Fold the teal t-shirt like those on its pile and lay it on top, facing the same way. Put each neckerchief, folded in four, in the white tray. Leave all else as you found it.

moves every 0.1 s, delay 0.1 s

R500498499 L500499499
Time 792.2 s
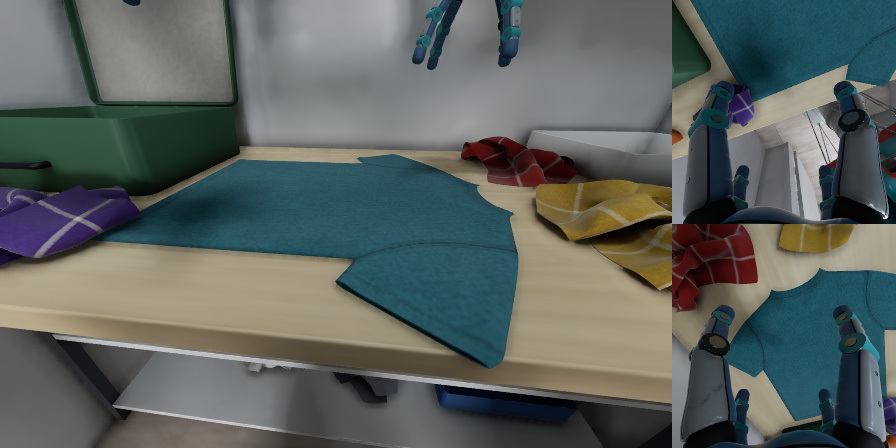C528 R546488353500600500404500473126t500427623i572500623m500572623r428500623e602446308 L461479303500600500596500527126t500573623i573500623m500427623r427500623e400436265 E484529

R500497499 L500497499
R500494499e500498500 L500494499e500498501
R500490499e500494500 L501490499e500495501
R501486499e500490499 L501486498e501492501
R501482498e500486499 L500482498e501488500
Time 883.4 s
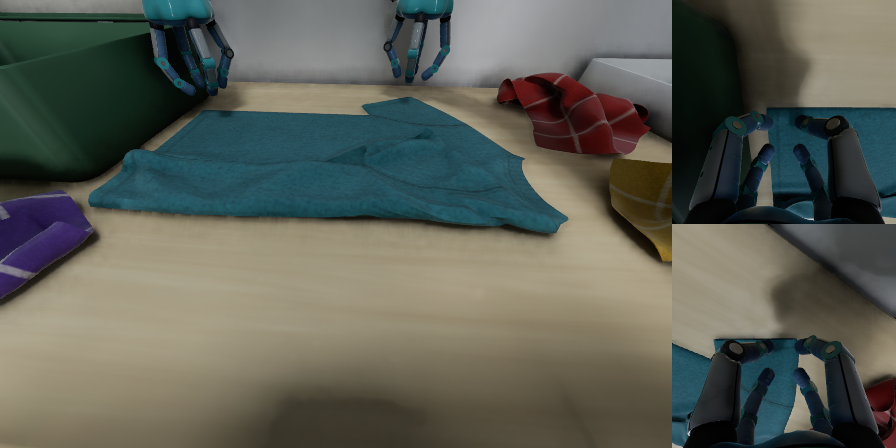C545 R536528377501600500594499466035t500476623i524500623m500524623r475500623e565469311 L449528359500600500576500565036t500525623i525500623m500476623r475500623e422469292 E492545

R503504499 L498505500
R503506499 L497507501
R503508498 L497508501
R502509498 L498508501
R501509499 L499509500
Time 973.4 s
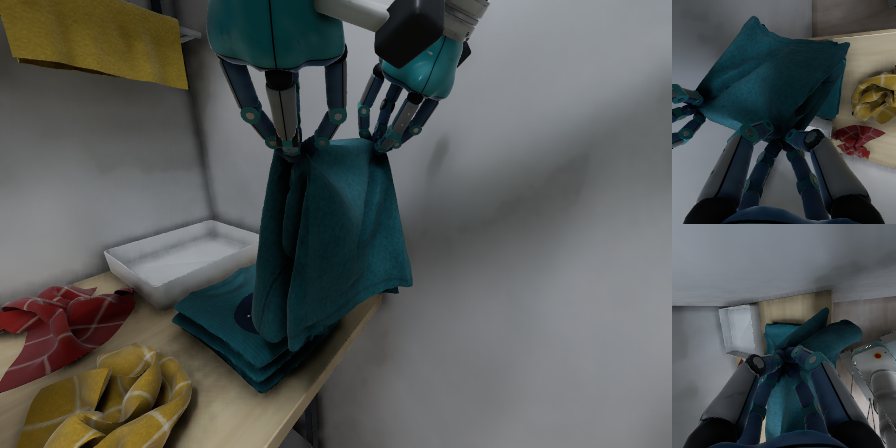C520 R515501334468582547499550413001t500495624i509500624m500509624r489500625e600444284 L491501307496582557507557418004t500505623i512500622m500488621r496500624e424445291 E500520

R500498499 Lr537500461 B498478514
B499479510
B500480513
B500480518
B499480521
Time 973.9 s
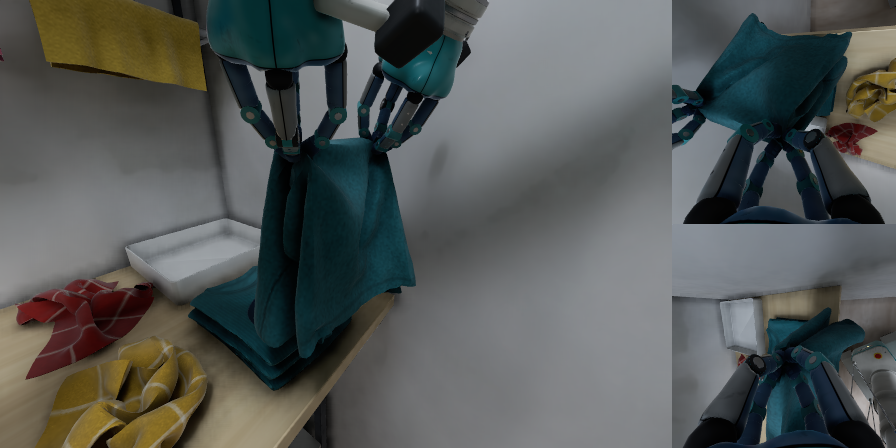C520 R515501334468582548498550413001t500495624i509500624m500509624r489500625e600444283 L491501307495582557507557418004t500505623i512500622m500488621r496500624e424445291 E500520

L499498498 B499481519
B499482515
B500483518
B500484518
B500484520
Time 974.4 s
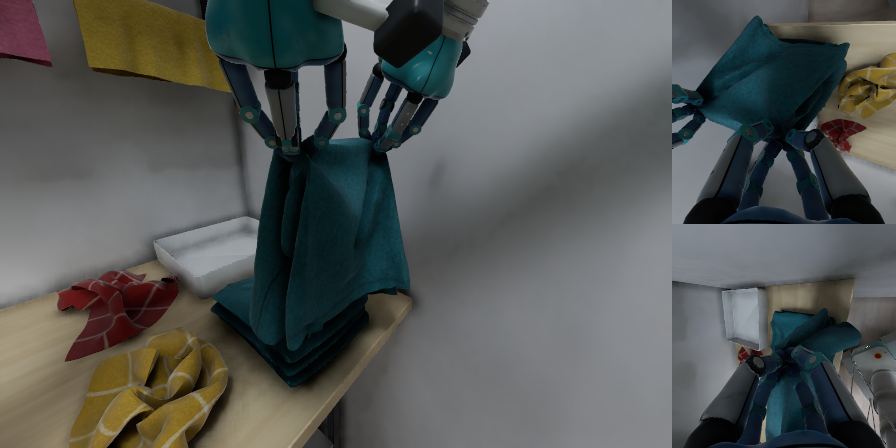C520 R515501334468582548498550413001t500495624i509500624m500509624r489500625e600444284 L491501307496582557507557418004t500505623i512500622m500488621r496500624e424445291 E500520

B500485518
B500486518
B501487518
B501488516
B500488518
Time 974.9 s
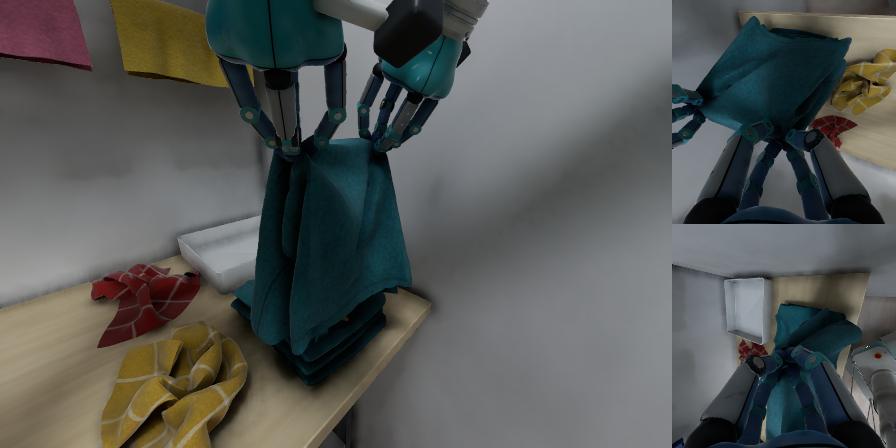C520 R515501334468582548498550413001t500495624i509500624m500509624r489500625e600444284 L491501307496582557507557418004t500505623i512500622m500488621r496500624e424445291 E500520

B500489516
B501490513
B501490514
B501491514
B501492511
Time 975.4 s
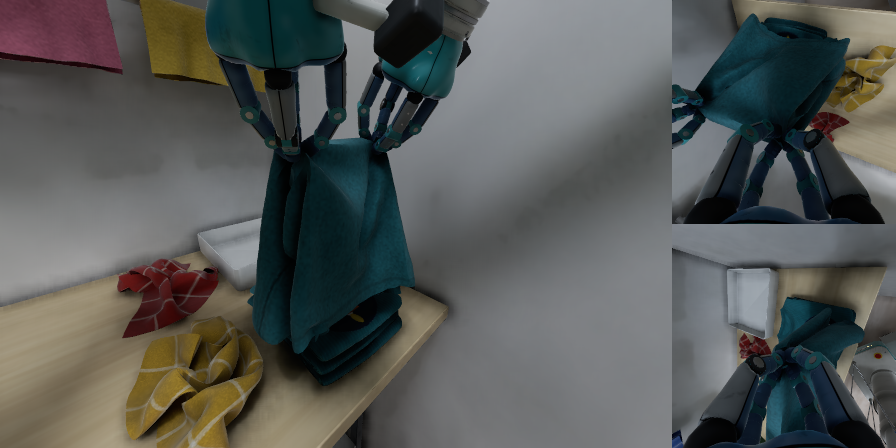C520 R515501334468582547498550413001t500495624i509500624m500509624r489500625e600444284 L491501307496582557507557418003t500505623i512500622m500488621r496500624e424445291 E500520

B501492510
B500493509
B500493508
B501494504
B501494503
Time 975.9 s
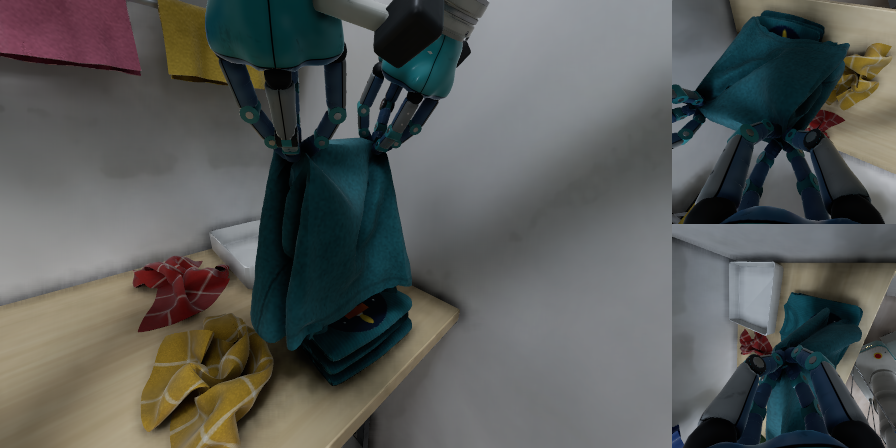C520 R515501334468582548498550413001t500495624i509500624m500509624r489500625e599444284 L491501307496582557507557418003t500505623i512500622m500488621r496500624e424445291 E500520

L500499500
hold
hold
hold
hold
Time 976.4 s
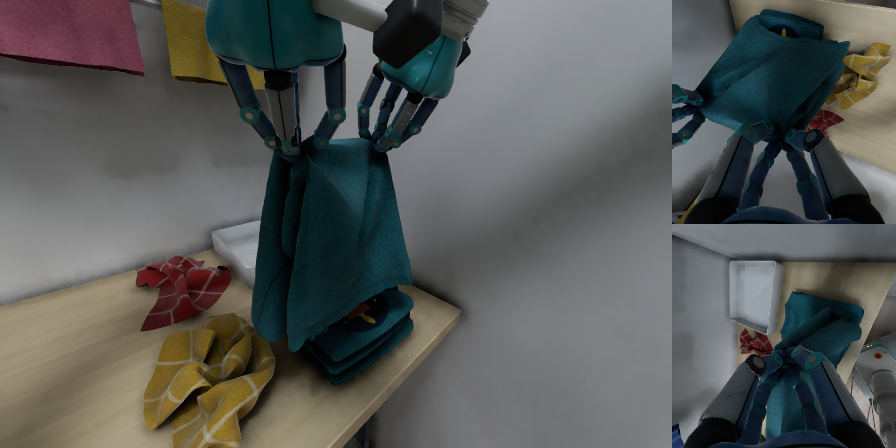C520 R515501334468582548498550413001t500495624i509500624m500509624r489500625e599444285 L491501307496582557506557418003t500505623i512500622m500488621r496500624e423445291 E500520

hold
hold
B500500500
hold
hold
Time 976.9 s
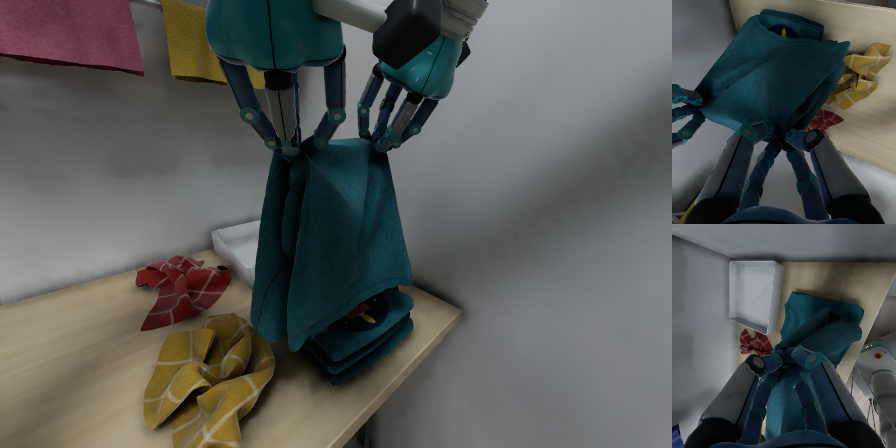C520 R515501334468582548498550413001t500495624i509500624m500509624r489500625e599444285 L491501307496582557507557418003t500505623i512500622m500488621r496500624e423445291 E500520

hold
hold
hold
hold
hold
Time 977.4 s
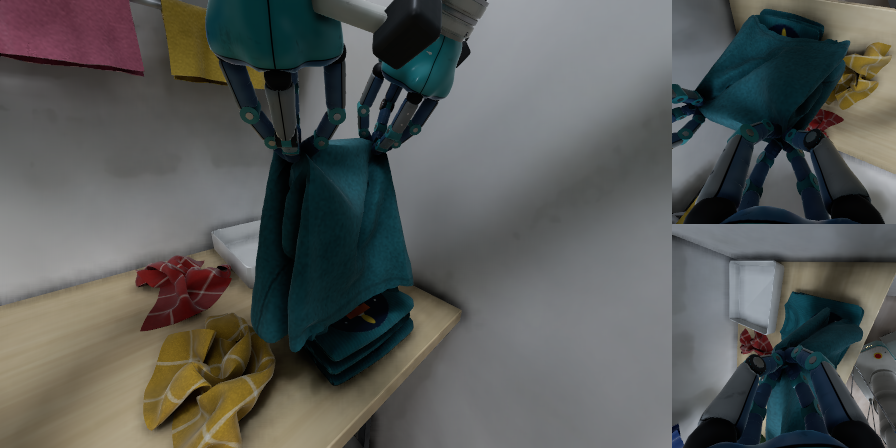C520 R515501334468582548498550413001t500495624i509500624m500509624r489500625e599444285 L491501307496582557507557418003t500505623i512500622m500488621r496500624e423445291 E500520

hold
hold
hold
hold
hold
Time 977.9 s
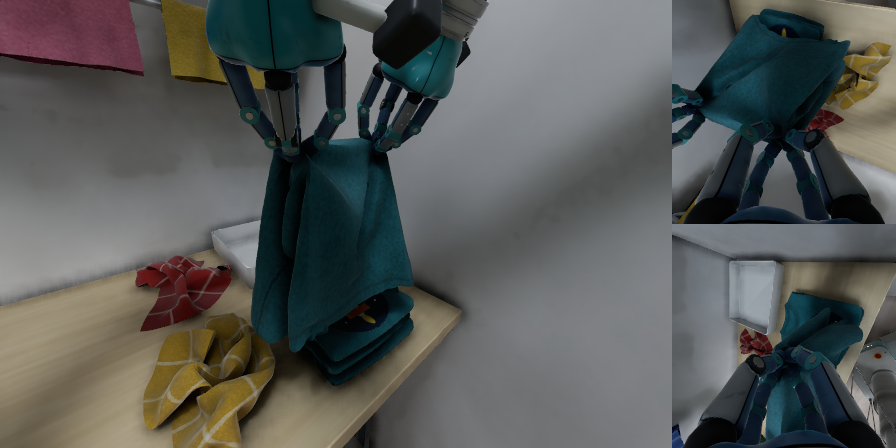C520 R515501334468582548498550413001t500495624i509500624m500509624r489500624e599444285 L491501307496582557507557418003t500505623i512500622m500488621r496500624e423445291 E500520

hold
hold
hold
E502503
E509519
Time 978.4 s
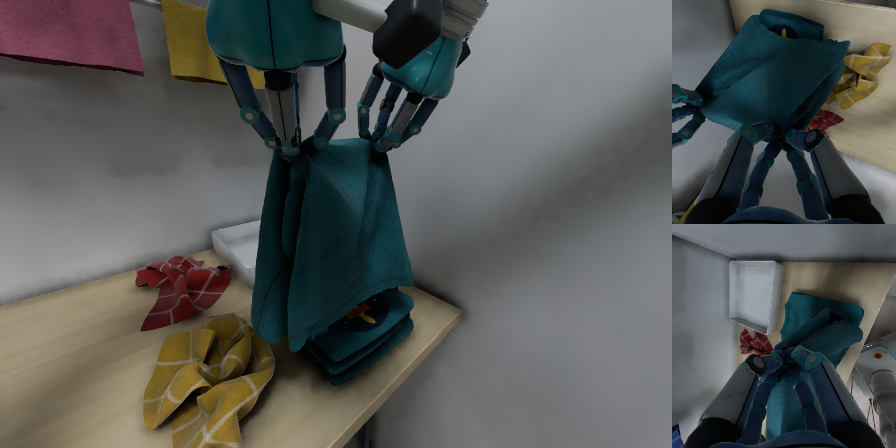C520 R515501334468582548498550413001t500495624i509500624m500509624r489500624e599444284 L491501307496582557506557418003t500505623i512500622m500488621r496500624e423445291 E500520

E517539
E521550
E517540
hold
hold
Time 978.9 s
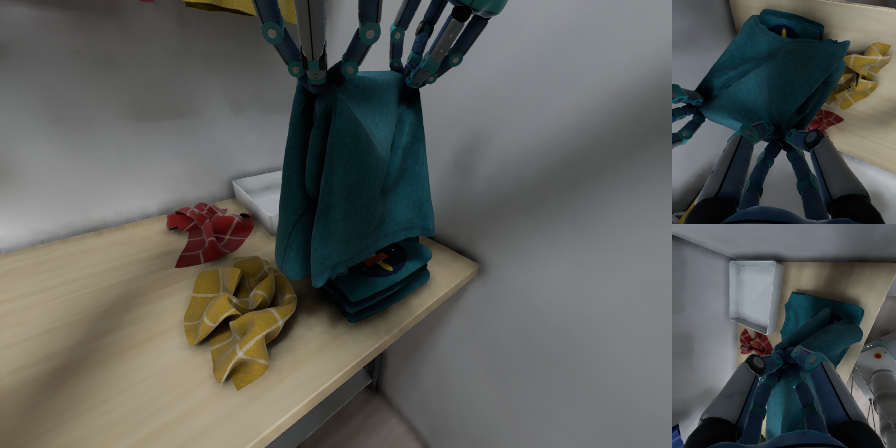C531 R524497334472582550491550414001t500495624i509500624m500509624r489500624e604440277 L498497309500582557500557418003t500505623i512500622m500488621r496500624e429441298 E505531

hold
hold
hold
hold
hold
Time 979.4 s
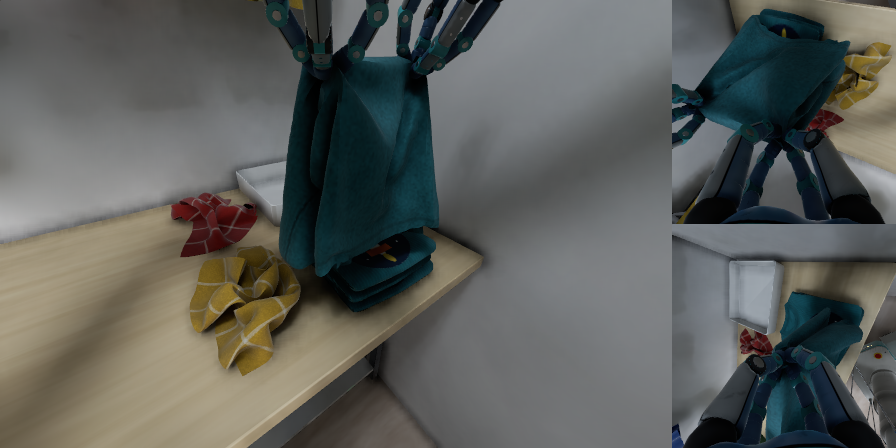C532 R524496334472582550490550414001t500495624i509500624m500509624r489500624e604439276 L498497309501582557499557418003t500505623i512500622m500488621r496500624e430440299 E505532

hold
hold
hold
hold
Re497492498
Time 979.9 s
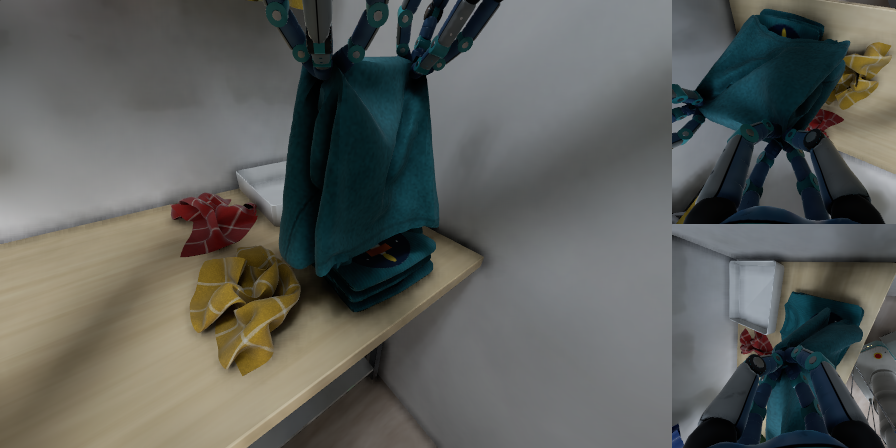C532 R524496334472582550490550414001t500495624i509500624m500509624r489500624e604439276 L498497309501582557499557418003t500505623i512500622m500488621r496500624e430440299 E505532

Re493481495
Re490476493
Re489476493
Re487477493
Re486478493
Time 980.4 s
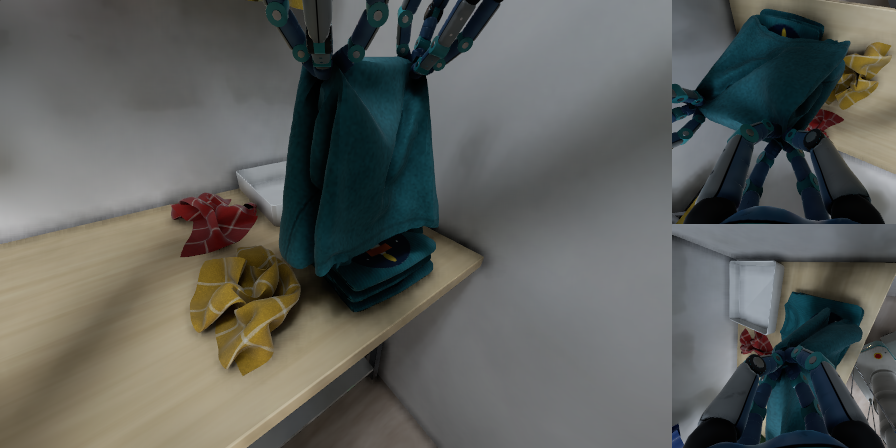C532 R524497334472582550491550414001t500495624i509500624m500509624r489500624e600430274 L498497309501582557499557418003t500505623i512500622m500488621r496500624e430440299 E505532

hold
Re496495498
hold
hold
hold
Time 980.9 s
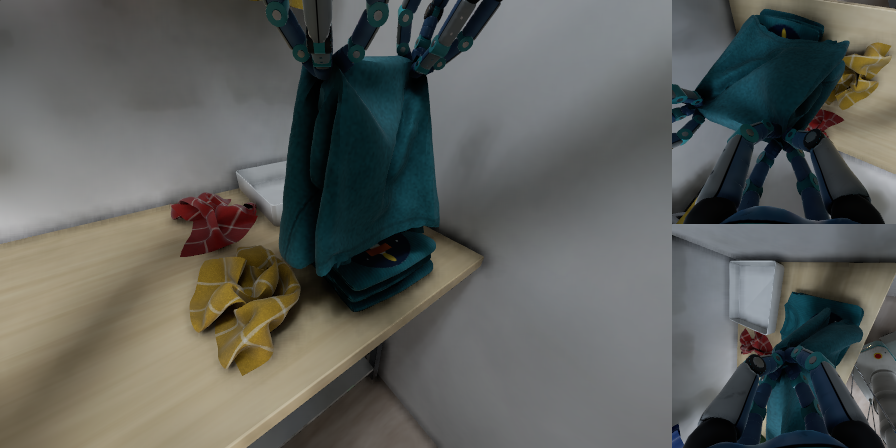C532 R525496334472582550490550414001t500495624i509500624m500509624r489500624e596424271 L498497309501582557499557418003t500505623i512500622m500488621r496500624e430440299 E505532

hold
R499498502 L499498502
R498497505501501500500 L498497506501501501500
R498497508 L497497510
R498496511502502501500 L496496513502501501500
R498496513502502501500 L495496516502501501500
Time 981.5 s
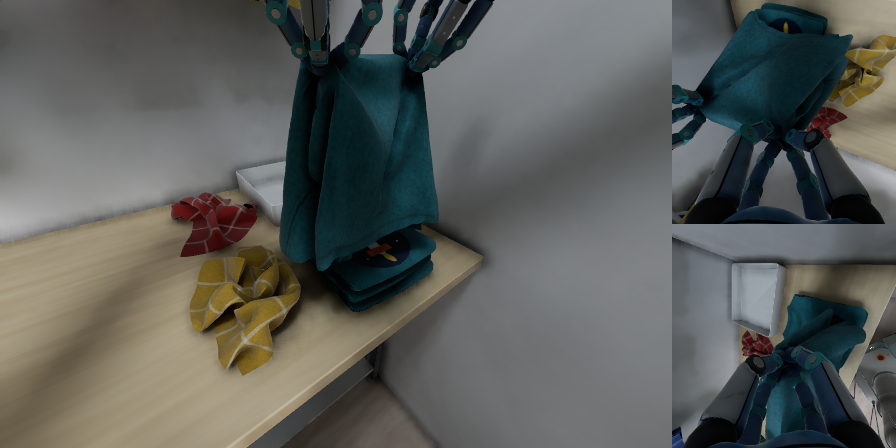C532 R524496337473581552489551414001t500495624i509500624m500509624r489500624e595424272 L498496312501581558497558419003t500505623i512500622m500488621r496500624e428440299 E505532

R497496515502502500500 L495496517502501502500
R496496515503502500500 L494496517503502502500
R496496515503502501500 L494496517503502501500
R496496515503502501500 L494497517502501501500
R496497515502502501500 L494497517502501502500
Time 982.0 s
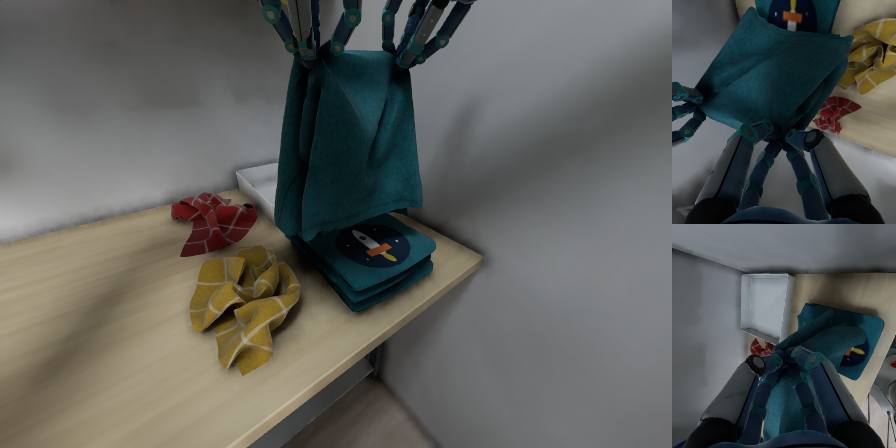C532 R522494346474578556485554417001t500495624i509500624m500509624r489500624e592426275 L495494322500579562493562421003t500505623i512500622m500488621r496500624e424441299 E505532

R495497515502502500500 L494497517503502502500
R495497515503502500500 L493497516503502501500
R494497515503502501500 L493497516502501501500
R494497515503502501500e488503505 L493497516503501502500
R494498514502502501500 L492498516503502502500
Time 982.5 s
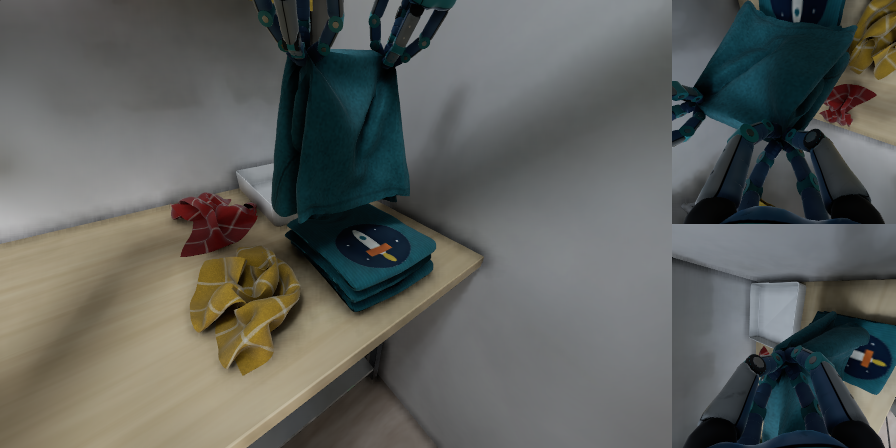C532 R519494355475576560481557420001t500495624i509500624m500509624r489500624e587429279 L491494332500576565490565424004t500505623i512500622m500488621r496500624e420441299 E505532

R494498514502502500500 L491499516502502501500
R493499515502502500500 L492499516502501501500
R493499515502502500500 L492499516502500501500
R493499514502501500500 L492499515502500501500
R492499514503501500500 L491499515
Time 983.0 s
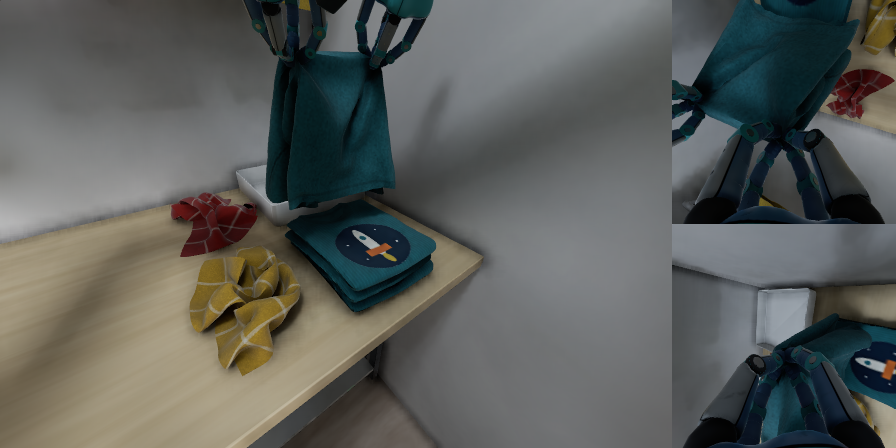C532 R516494363477574564479560423001t500495624i509500624m500509624r489500624e580432282 L487494342499573568486567427004t500505623i512500622m500488621r496500624e416443298 E505532

R492499515 L491500515502501500500
R492500515502501500500 L491500516502501500500
R492501515502501500500 L491500516502501501500
R492501515502501500500 L491501515
R492501515502501500500 L491501515502500500500
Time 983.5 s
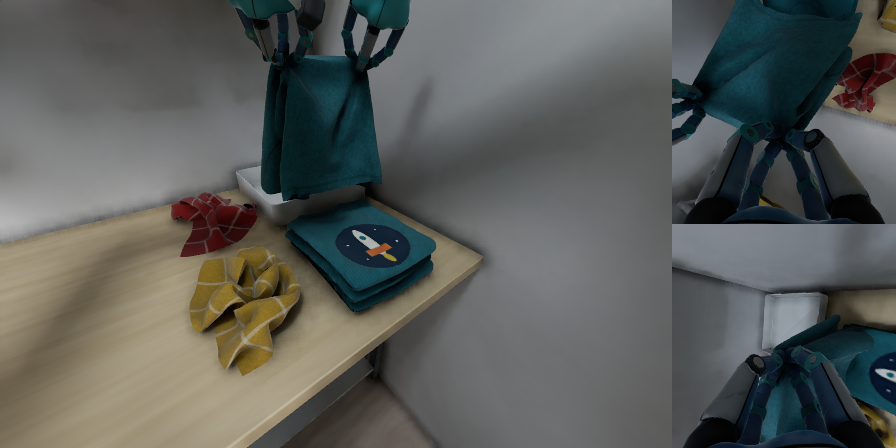C532 R511495372478572566477563425001t500495624i509500624m500509624r489500624e573438285 L482495351499571570485569429004t500505623i512500622m500488621r496500624e413444298 E505532

R491501515503501500500 L490501515502500500500
R490502515 L490502515502500501500
R490501515502501500500i461500463 L491502515502501501500
R492502514502501500500 L491502514
R492501512502501500500 L491502512502500500500
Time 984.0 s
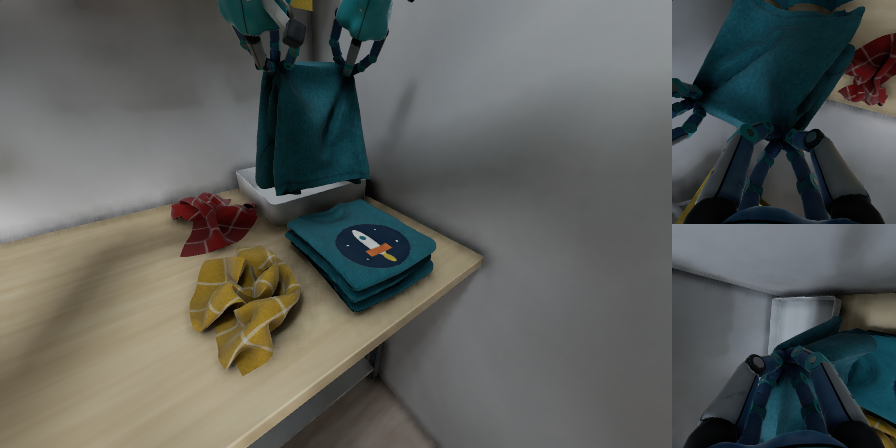C532 R506497381480569569476565428001t500495624i509500624m500509624r489500625e563446288 L477497360499569572484571432004t500505623i512500622m500488621r496500624e410447298 E505532

R493501509 L493501509
R495500506 L496500505
R498499502501500500500 L498499502
hold
hold
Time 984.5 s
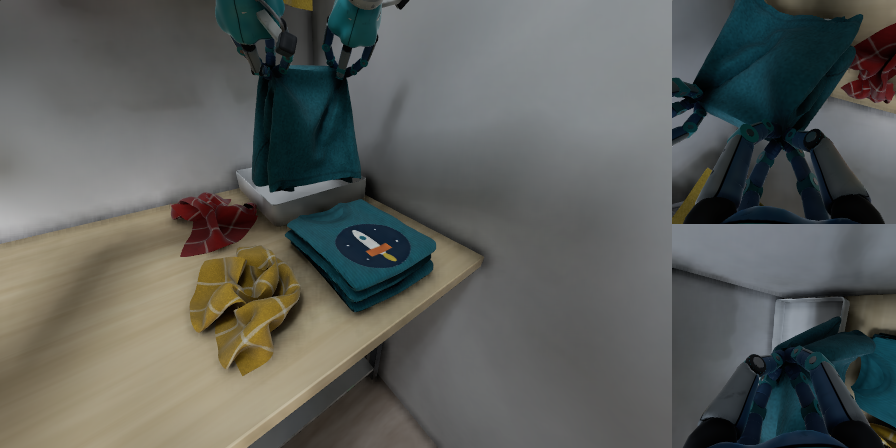C532 R504498385480568570476566429001t500495624i509500624m500509624r489500625e556453288 L475498364499568573484572432004t500505623i512500622m500488621r496500624e409448298 E505532

R500498499
hold
hold
hold
hold
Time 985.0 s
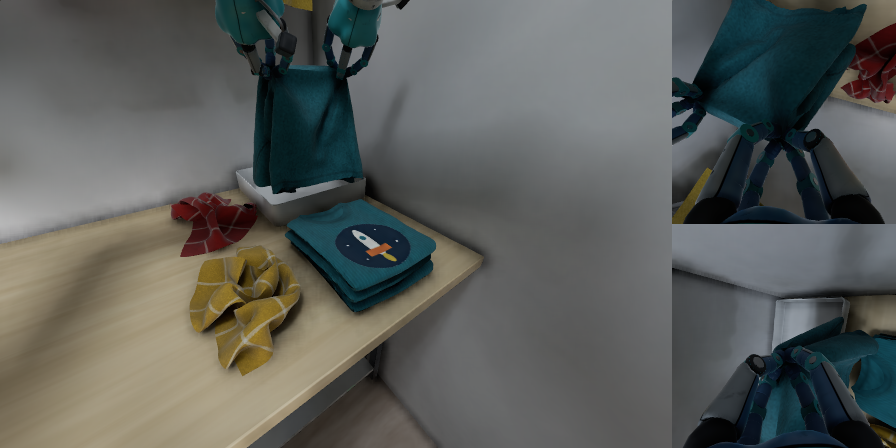C532 R504498385480568570476566429001t500495624i509500624m500509624r489500625e556452288 L475498364499568573484572433004t500505623i512500622m500488621r496500624e409449298 E505532

hold
hold
hold
hold
hold
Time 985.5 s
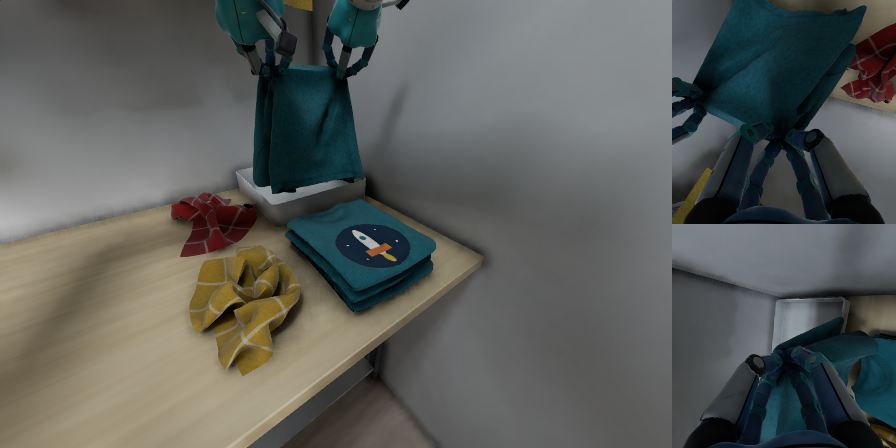C532 R504498385480568570476566429001t500495624i509500624m500509624r489500625e556452288 L475498364499568573484572433004t500505623i512500622m500488621r496500624e409448298 E505532

hold
hold
hold
hold
hold
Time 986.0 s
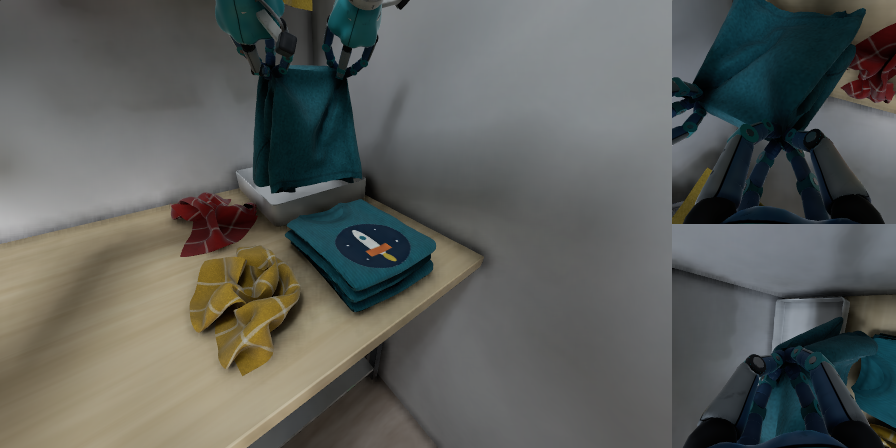C532 R504498385480568570476566429001t500495624i509500624m500509624r489500625e556452288 L475498364499568573484572433004t500505623i512500622m500488621r496500624e409448298 E505532

hold
hold
hold
hold
hold
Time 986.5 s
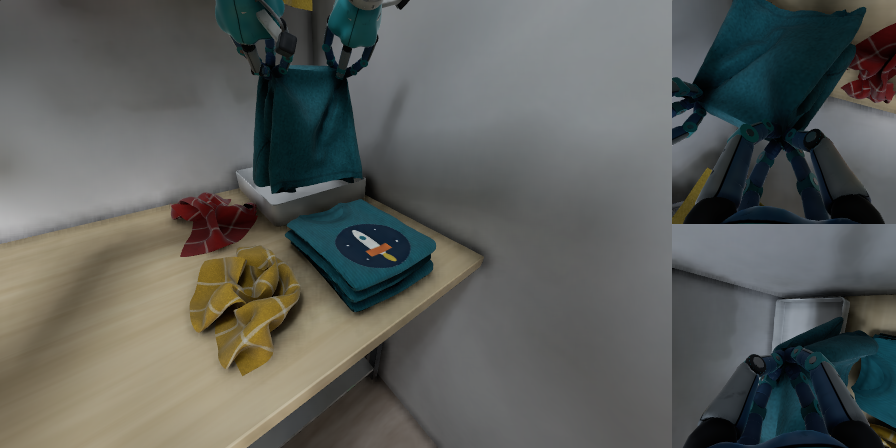C532 R504498385480568570476566429001t500495624i509500624m500509624r489500625e556452288 L475498364499568573484572433004t500505623i512500622m500488621r496500624e409448298 E505532

hold
hold
hold
hold
hold
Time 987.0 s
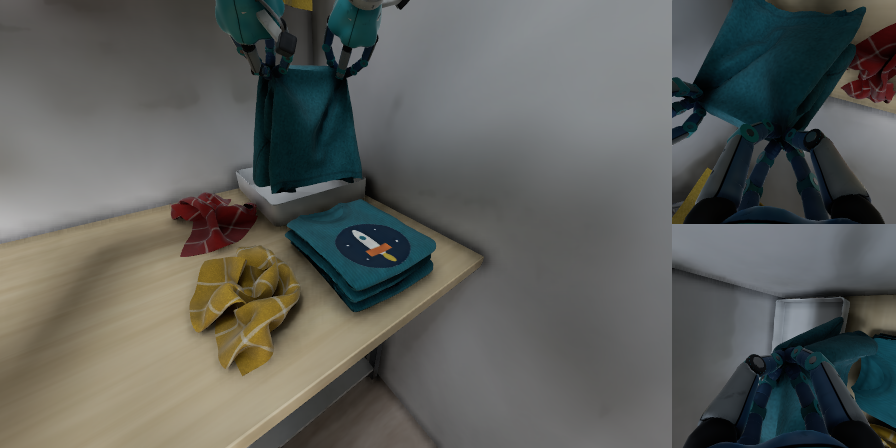C532 R504498385480568570476566429001t500495624i509500624m500509624r489500625e556452288 L475498364499568573484572433004t500505623i512500622m500488621r496500624e409448298 E505532

hold
hold
hold
R500501499 L500501499
R500504499 L500504498
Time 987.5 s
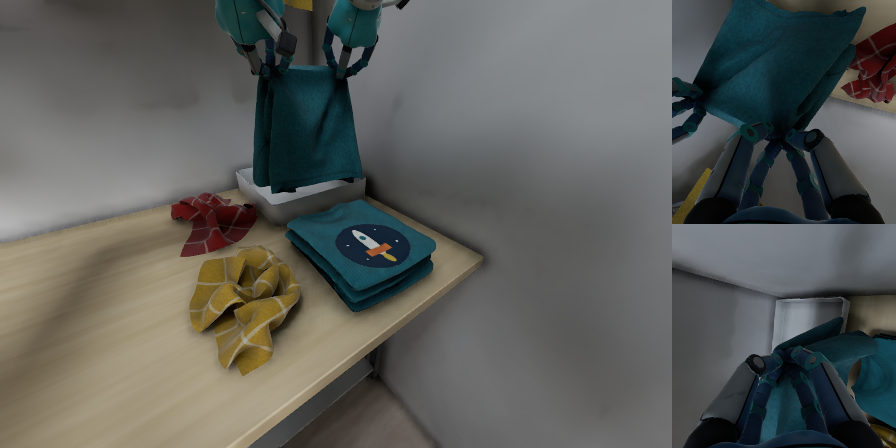C532 R504498385480568570476566429001t500495624i509500624m500509624r489500625e556452288 L475498364499568573484572433004t500505623i512500622m500488621r496500624e409448298 E505532

R501508498 L500508498
R501511498 L500511497
R502512497 L501513496
R502512496 L502513496
R504511496 L503512495
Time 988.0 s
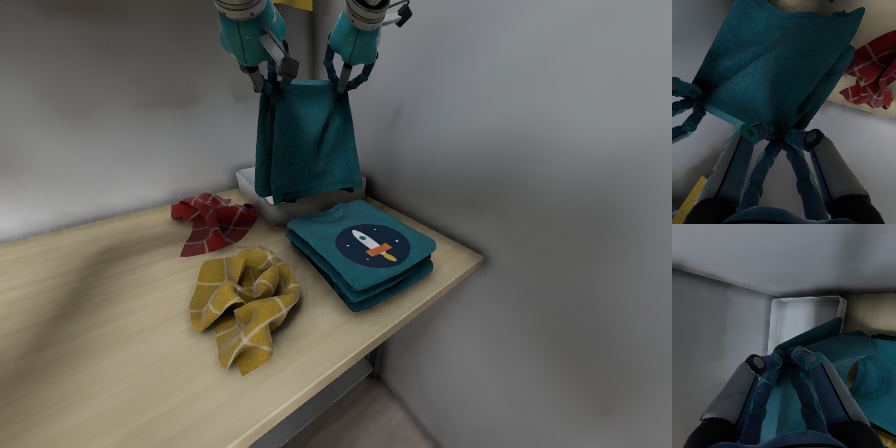C532 R504504384480568570476566429001t500495624i509500624m500509624r489500625e557454289 L475504363499568573484572433004t500505623i512500622m500488621r496500624e409451299 E505532

R504511495 L504511494
R505510493500501499500 L504509493
R506509491 L505509491
R506508489501500499500 L506508490
R507507489501500498500 L507508489
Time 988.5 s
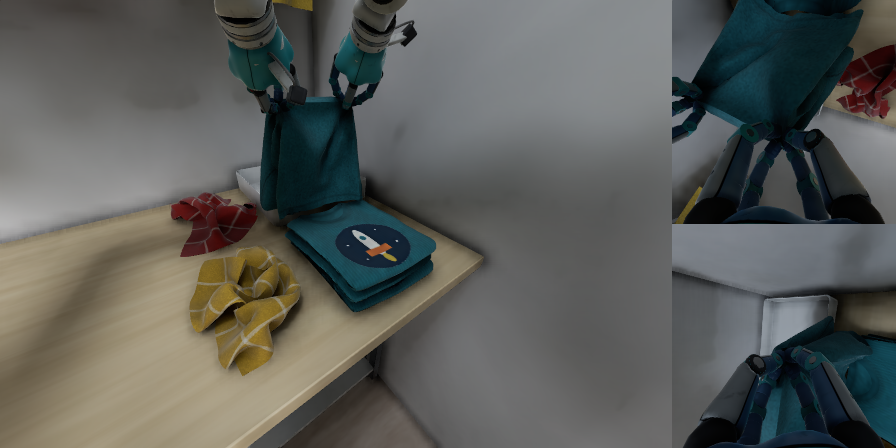C532 R507511381481568571476567429001t500495624i509500624m500509624r489500625e561454289 L477511360499568573484572433004t500505623i512500622m500488621r496500624e411455300 E505532

R508507489 L508508488
R507508489500501499500e505491498 L507507488
R507507489500501499500 L507507489
R507507489 L507507489
R507508489500500499500 L507507489
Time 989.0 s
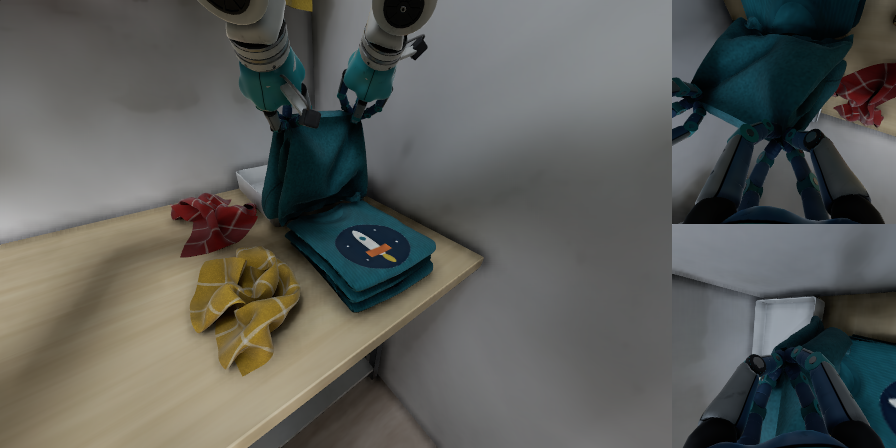C532 R511516376483568571477568430001t500495624i509500624m500509624r489500625e564449289 L481516354499568573484572432004t500505623i512500622m500488621r496500624e414457301 E505532

R508507489500501498500 L508507489
R507507489 L508508489
R507507489 L507508489
R508508489501501499500 L507507489
R507508489 L507507489
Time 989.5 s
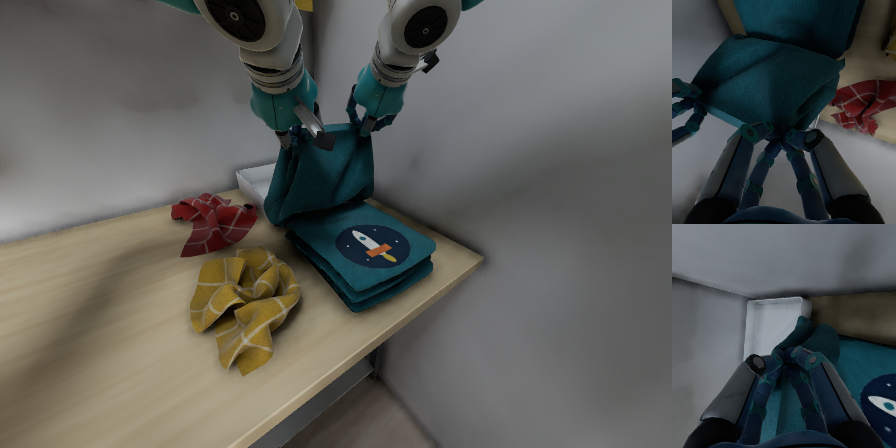C532 R515521370485568572478568430001t500495624i509500624m500509624r489500625e568447288 L486521349499568573484572433004t500505623i512500622m500488621r496500624e417460302 E505532

R506508489500500499500 L507508489
R507507490500500498500 L507508489
R507508490 L507508489
R507508489 L507508489
R507508489500501499500e505501500 L506508490
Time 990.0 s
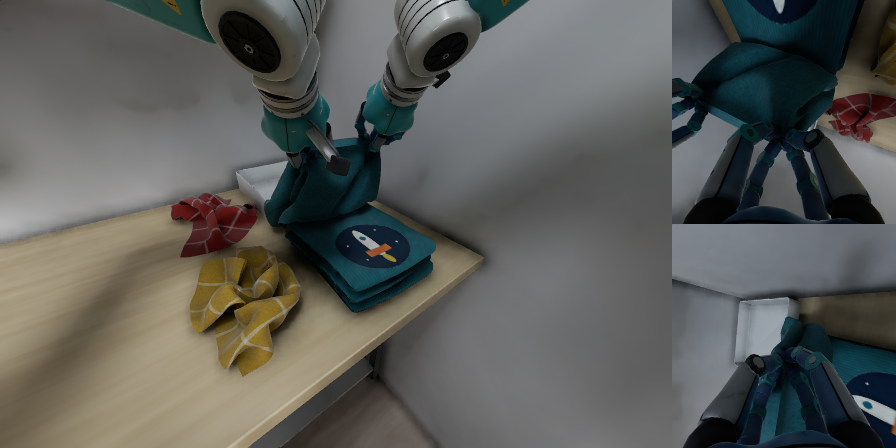C532 R519526365487568572479569431001t500495624i509500624m500509624r489500625e572448288 L490526343499568573484572432004t500505623i512500622m500488621r496500624e421464303 E505532

R507508490e503501500 L506508490
R506509490 L507509490
R507509490500501499500 L507509490
R507508490 L507508490
R506508490501500499500 L506508490
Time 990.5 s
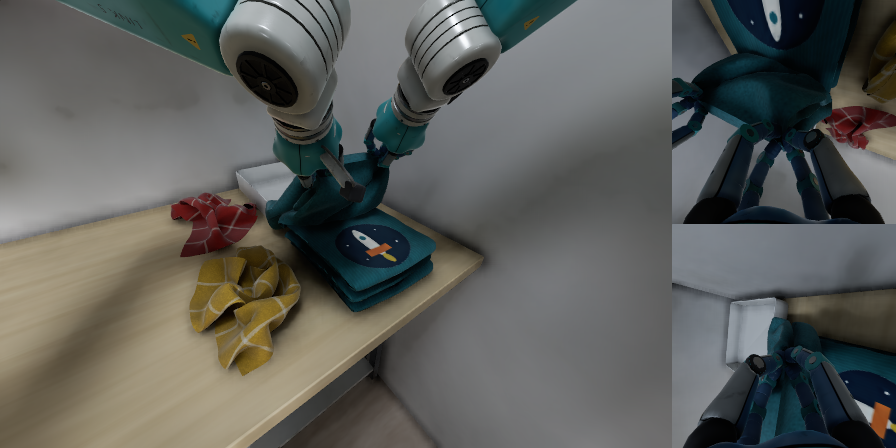C532 R523531360489569572479569431001t500495624i509500624m500509624r489500625e575449288 L493531338499568573484572432004t500505623i512500622m500488621r496500624e426468304 E505532

R505508491501500499500 L505508490
R505508492 L505507492
R504505494 L504505494
R503503495 L503503495
L501501496
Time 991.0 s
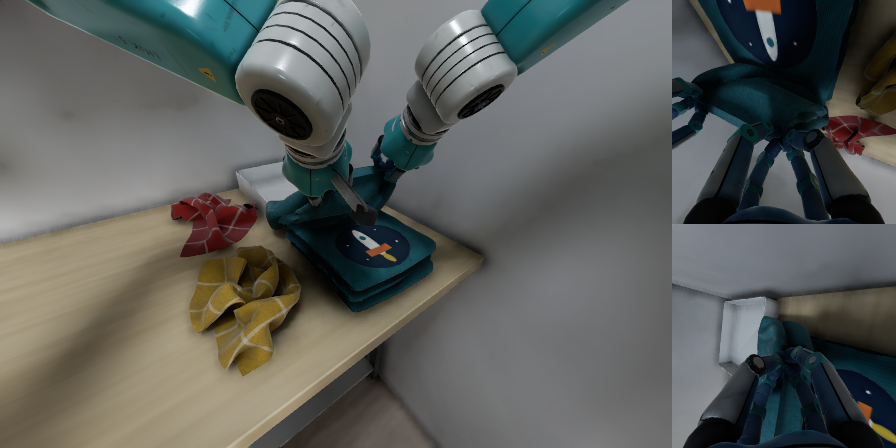C532 R525536356490568572480570431001t500495624i509500624m500509624r489500625e579452289 L496536335499568573484572432004t500505623i512500622m500488621r496500624e429471304 E505532

hold
hold
hold
hold
hold
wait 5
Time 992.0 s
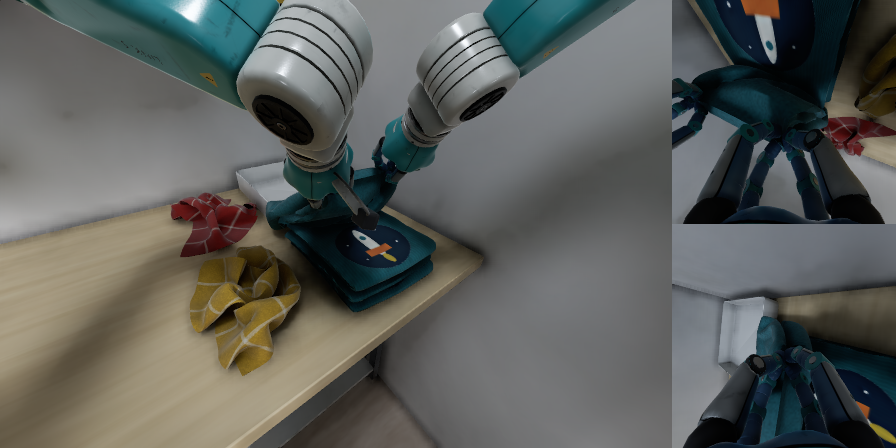C532 R526536356490568572480570431001t500495624i509500624m500509624r489500625e579453289 L496536334499568573484572432004t500505623i512500622m500488621r496500624e430472304 E505532

hold
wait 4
R501500497500500499500 L501500498
R502502495 L503502496
R504504494 L504504494
R505506493500501500500e501501500 L505506492499501501500
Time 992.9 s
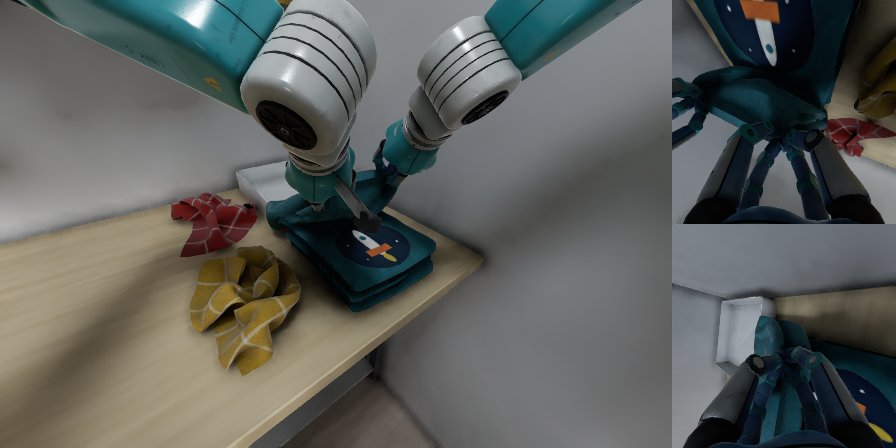C532 R526537354490568572480570431001t500495624i509500624m500509624r489500625e579453289 L497537333499568573484572432004t500505623i512500622m500488621r496500624e431472304 E505532

R505507492499501499500e501501500 L505507491
R505507490e504503500 L505507490499500500500
R507508490499500499500 L507507490
R508508491 L507507490
R507508490499500499500 L506508490499500500500
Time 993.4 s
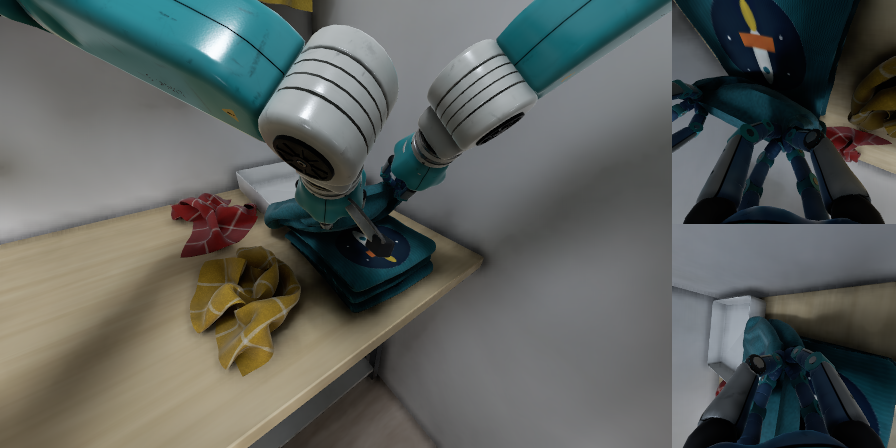C532 R530542350492570571481569430001t500495624i509500624m500509624r489500625e581455289 L500542329499569572483571431004t500505623i512500622m500488621r496500624e434476304 E505532

R506507490 L506508490
R506507490500501499500 L507508490499500500500
R507508490499501499500 L507508490
R507508490 L506507490499500500500
R506507490499500500500 L506507490
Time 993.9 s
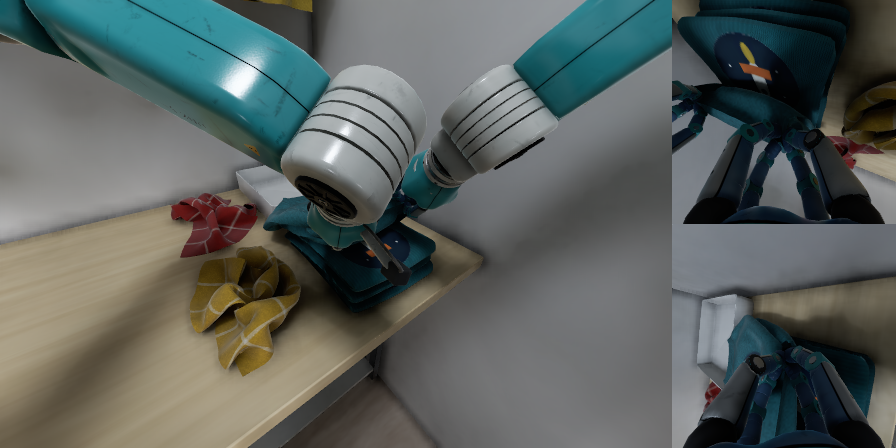C532 R533547345493571570481568429001t500495624i509500624m500509624r489500625e584457289 L504547324499571571483570430004t500505623i512500622m500488621r496500624e439480303 E505532

R506506490499500500500e504501499 L507507490499500500500
R507507490 L507507489499500500500
R507507490499500500500 L506507490498500500500
R507507490498500499500 L507507490
R507508490 L507507490499500500500
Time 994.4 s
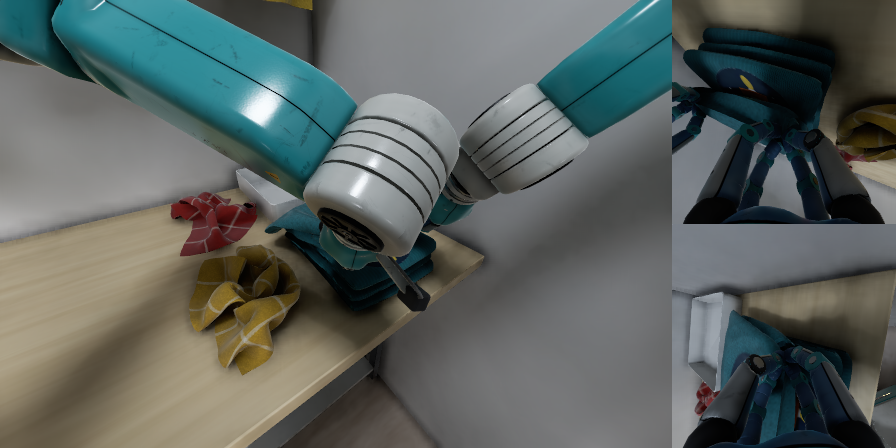C532 R537551340493572569481567428001t500495624i509500624m500509624r489500625e588459288 L507551319499573569483568428004t500505623i512500622m500488621r496500624e443483302 E505532

R506508490499500500500 L506507490499500500500
R506507491499500500500 L506507491499500500500
R505506492 L505506492499500500500
R504505494499500500500 L504505493
R503504495 L503504495
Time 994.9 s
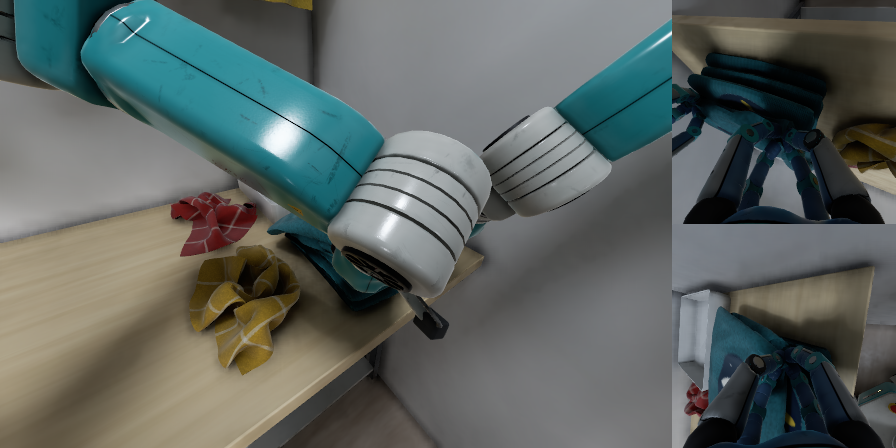C532 R540556336493574567481566427001t500494624i509500624m500509624r489500625e591462288 L510556314499574567483566427004t500505623i512500622m500488621r496500624e448487300 E505532

R502503496 L502502497499500500500
hold
hold
hold
L500500498
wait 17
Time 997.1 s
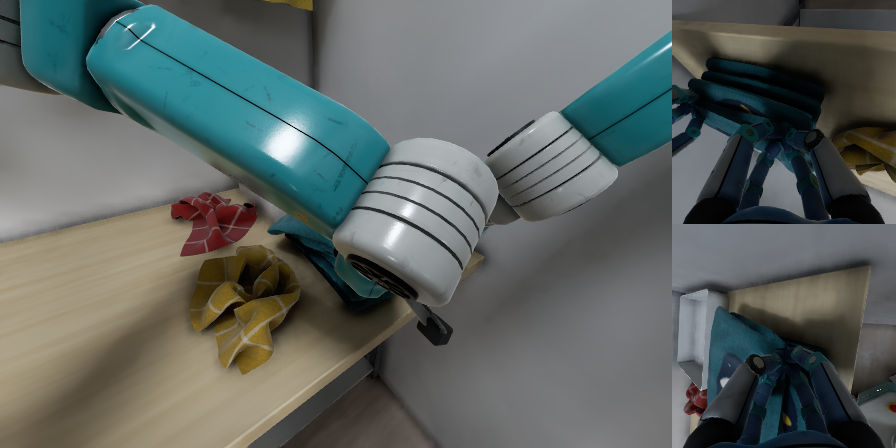C532 R540556335493573567481565427001t500495624i509500624m500509624r489500625e592463287 L511556314499574567483566427003t500505623i512500622m500488621r496500624e448488300 E505532

hold
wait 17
R499498500e496497501 L499497501500500500500
R498495502e495493501 L497494503
R496490504e494492501 L495489505
R493486506e493491501 L494485507501500500500
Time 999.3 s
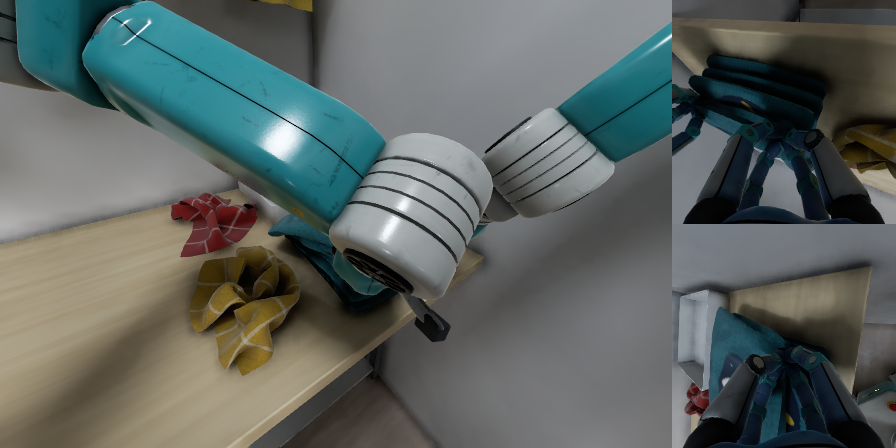C532 R540555336493574567481565426001t500495624i509500624m500509624r489500624e591462287 L510556314499574567483566427004t500505623i512500622m500488621r496500624e448487300 E505532

R492482509501500500500e492489501 L494482509
R492481510e493487500 L493482510501500500500
R491481510501500500500e493489500 L492482511
R491483510501500500500e493490500 L491483510501500500500
R491482512501500501500e492490500 L491482511
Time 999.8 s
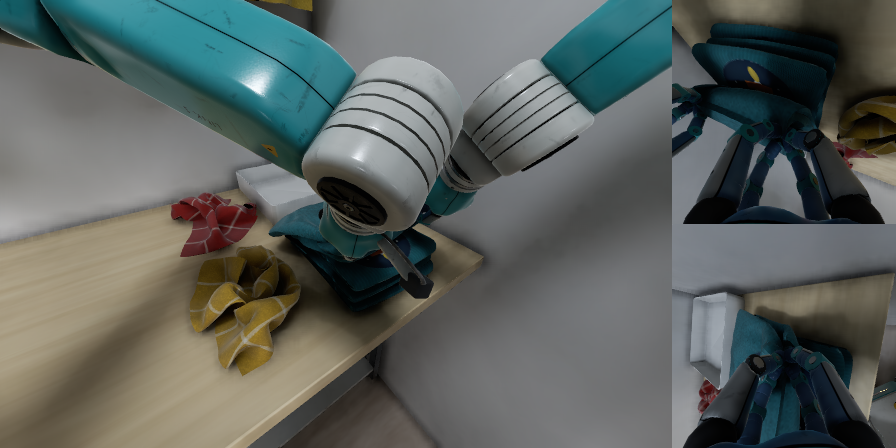C532 R536547341493573568481566427001t500495624i509500624m500509624r489500624e587455288 L506547320500573568483567428004t500505623i512500622m500488621r496500624e443481302 E505532

R491483512501500501500e492491500 L491483512501500500500
R491484511e492492500 L490484512
R490483512501499501500e492492500 L490484512502500500500
R490484513502499501500e491493500 L490484512
R491484513 L491484512
